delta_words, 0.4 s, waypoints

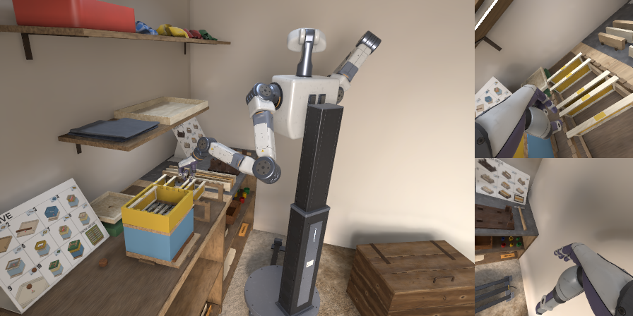R 535 373 1937, 0 100 0, -50 0 86, 96, tips 15 -12 123, 21 106 124, 4 106 125, -13 107 122, -28 104 102. L -214 623 1291, -1 100 -3, 97 0 -26, 7, tips 15 -31 125, 15 -63 126, 6 -44 74, -10 -40 66, -21 -39 59. Base. Camera 835, 2 36 93, 100 -5 0

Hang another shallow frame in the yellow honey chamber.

R right 0 L right 41 down 51 away 62 tipaway 1 tipright 1 close 1t500500500i500500500m500500500r500500500l500500500 B500500500
